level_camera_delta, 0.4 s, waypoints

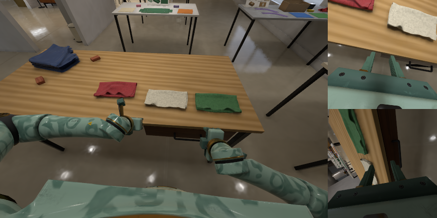R 186 489 224, 5 72 69, -5 69 -72, 46. L -138 491 300, 6 79 61, 100 -1 -8, 41. Base. Camera 1421, 0 80 60, 100 0 0

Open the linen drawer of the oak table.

R498530499505500500497 L501500500 B500500500
